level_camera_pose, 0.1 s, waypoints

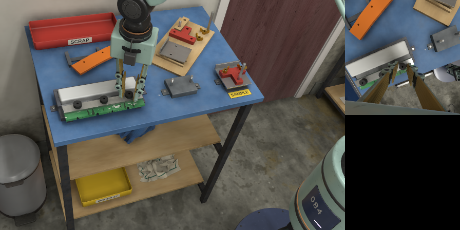R 4 919 845, 0 100 0, 99 0 -15, 34. Camera 1869, 12 76 63, 99 -15 0
R501730461500600500599500485034

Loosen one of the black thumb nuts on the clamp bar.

R501730461500600500568500426034
